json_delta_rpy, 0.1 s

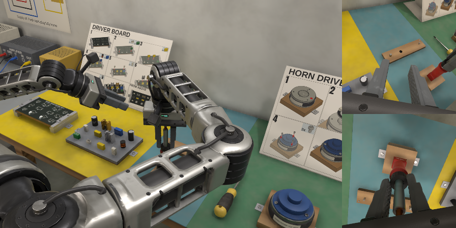R 496 -71 149, 0 0 -100, -51 86 0, 26. L 506 93 216, 67 -49 -56, -59 -81 0, 31. Base. Camera -53 -470 691, 69 48 -55, 57 -82 1

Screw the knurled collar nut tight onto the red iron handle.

{"right": {"rotation": {"roll": 0.0, "pitch": 0.0, "yaw": -12.1}, "grip": 0.14}}
